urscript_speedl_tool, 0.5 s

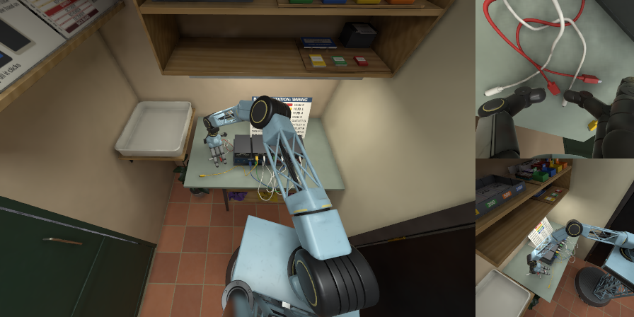R -170 975 693, -7 99 -12, 47 -7 -88, 30, tips 0 -27 158, 30 122 160, 0 26 160, -30 125 157. Base. Camera 999, 0 83 55, 100 0 0

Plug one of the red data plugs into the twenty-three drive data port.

speedl(in_tool([0.001, 0.000, 0.020, 0.00, 0.00, 0.00]), a=5)
rq_move(206)
set_thumb([0.000, 0.000, 0.000])
set_index([0.000, 0.000, 0.000])
set_middle([0.000, 0.000, 0.000])
set_ring([0.000, 0.000, 0.000])
set_base([0.000, 0.000, 0.000])
